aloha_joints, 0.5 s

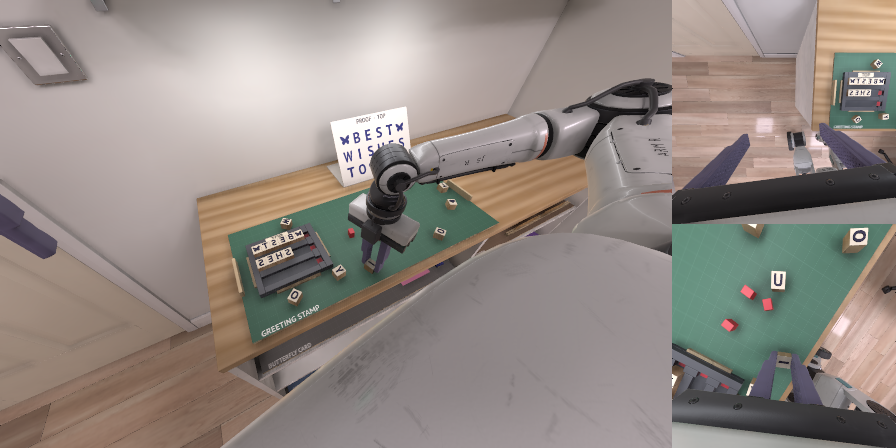R joints 100 72 -113 132 -97 78 137, 325 -287 35, 0 0 -100, -97 -23 0, 25. L joints 124 41 -98 94 -63 102 -125, 440 199 297, 0 0 -100, 0 -100 0, 128. Torso joints 322. Base. Camera 135 -46 490, 55 -39 -74, -58 -82 0
[2.159, 0.707, -1.703, 1.644, -1.105, 1.788, -2.183, 1.00, 1.750, 1.262, -1.979, 2.310, -1.695, 1.360, 2.392, 0.20, 0.322, 0.000, 0.000, 0.000]

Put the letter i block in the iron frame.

[2.153, 0.708, -1.706, 1.647, -1.109, 1.782, -2.184, 1.00, 1.838, 1.180, -1.921, 2.261, -1.553, 1.429, 2.447, 0.17, 0.325, 0.000, 0.000, 0.000]
